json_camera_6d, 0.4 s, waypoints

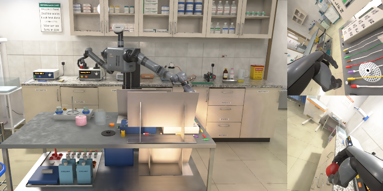R -765 -359 2942, -1 97 23, -96 -8 26, 32, tips 17 21 123, 26 70 125, 6 69 124, -14 43 57. L 378 46 1998, 13 92 38, -48 -28 83, 20, tips 17 -21 123, 26 -71 124, 6 -44 75, -13 -40 67. Base. Camera 656, 2 -97 -24
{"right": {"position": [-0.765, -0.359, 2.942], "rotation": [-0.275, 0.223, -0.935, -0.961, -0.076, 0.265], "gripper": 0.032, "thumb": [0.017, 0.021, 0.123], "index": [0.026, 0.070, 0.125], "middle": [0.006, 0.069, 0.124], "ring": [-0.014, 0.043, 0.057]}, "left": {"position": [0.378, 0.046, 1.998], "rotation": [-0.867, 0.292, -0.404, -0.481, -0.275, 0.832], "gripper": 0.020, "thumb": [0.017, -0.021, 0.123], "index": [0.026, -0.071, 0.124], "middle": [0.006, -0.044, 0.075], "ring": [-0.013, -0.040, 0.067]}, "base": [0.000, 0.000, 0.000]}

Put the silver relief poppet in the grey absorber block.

{"right": {"position": [-0.765, -0.359, 2.942], "rotation": [-0.275, 0.223, -0.935, -0.961, -0.076, 0.264], "gripper": 0.018, "thumb": [0.018, 0.035, 0.120], "index": [0.026, 0.064, 0.123], "middle": [0.006, 0.062, 0.122], "ring": [-0.013, 0.042, 0.056]}, "left": {"position": [0.410, 0.111, 2.037], "rotation": [-0.737, 0.361, -0.571, -0.659, -0.195, 0.727], "gripper": 0.013, "thumb": [0.016, -0.023, 0.123], "index": [0.025, -0.069, 0.124], "middle": [0.006, -0.044, 0.075], "ring": [-0.013, -0.040, 0.066]}, "base": [0.000, 0.000, 0.000]}
